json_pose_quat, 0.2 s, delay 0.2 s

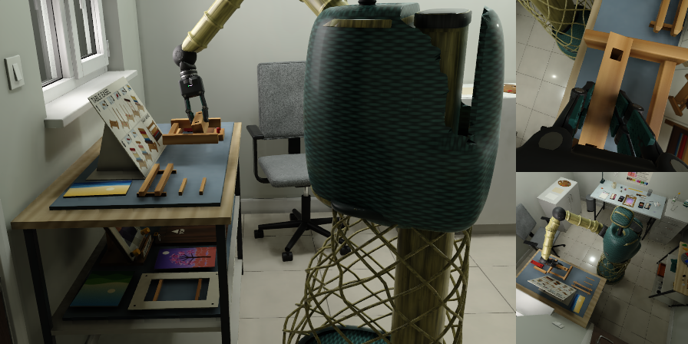R 708 -284 917, -30 20 -93, 89 41 -20, 36. Base. Camera -242 1325 1347, 39 -86 -33, -92 -40 -2
{"arm": {"position": [0.708, -0.284, 0.917], "rotation": [0.185, -0.541, -0.821, 0.001], "gripper": 0.036}, "base": [0.000, 0.000, 0.000]}

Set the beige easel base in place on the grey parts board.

{"arm": {"position": [0.706, -0.284, 0.882], "rotation": [0.187, -0.550, -0.814, 0.001], "gripper": 0.000}}
